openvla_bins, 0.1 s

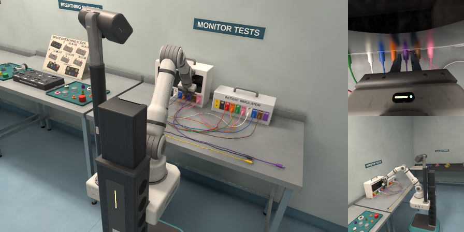R 95 -120 1665, 11 63 77, 90 26 -35, 25. Base. Camera 1557, 7 -88 -47

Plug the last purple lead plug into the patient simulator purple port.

127 123 122 128 129 129 57 128 128 128
